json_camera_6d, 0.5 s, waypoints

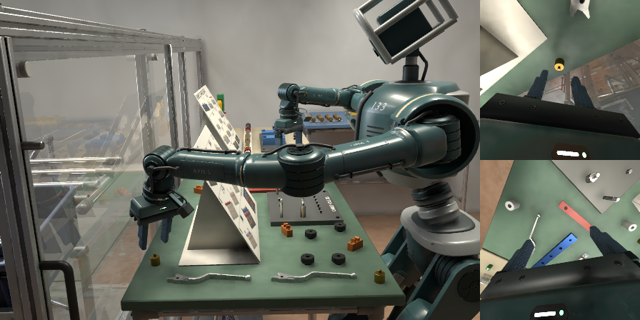R 174 -29 1596, 3 97 25, -63 21 -75, 110. L -201 187 1056, -17 87 46, -77 18 -61, 46. Base. Camera 493, -4 -97 -24
{"right": {"position": [0.174, -0.029, 1.596], "rotation": [0.777, 0.131, -0.615, -0.628, 0.211, -0.749], "gripper": 0.110}, "left": {"position": [-0.201, 0.187, 1.056], "rotation": [0.617, 0.459, -0.639, -0.769, 0.180, -0.613], "gripper": 0.046}, "base": [0.000, 0.000, 0.000]}

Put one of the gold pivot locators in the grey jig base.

{"right": {"position": [0.174, -0.029, 1.596], "rotation": [0.777, 0.131, -0.615, -0.628, 0.211, -0.749], "gripper": 0.110}, "left": {"position": [-0.199, 0.232, 1.073], "rotation": [0.606, 0.454, -0.653, -0.780, 0.179, -0.600], "gripper": 0.046}, "base": [0.000, 0.000, 0.000]}
